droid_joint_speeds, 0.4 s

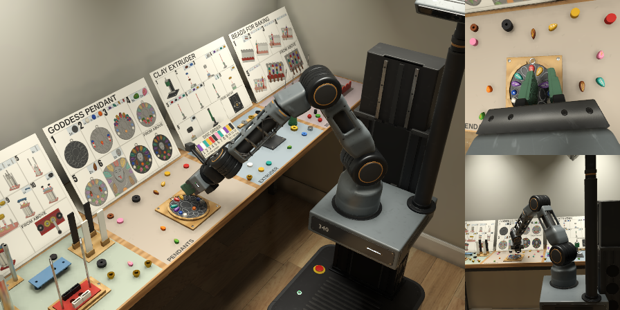R joints 42 24 112 -77 28 -74, 393 -413 843, 10 -70 -71, -99 -14 -1, 21. Torso joints 359. Base. Camera 1399 518 1879, -66 -50 -56, -60 80 0

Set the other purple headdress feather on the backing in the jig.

[0.01, 0.03, 0.04, -0.14, 0.01, 0.17, 0.80, 0.000, 0.000, 0.000, 0.000]
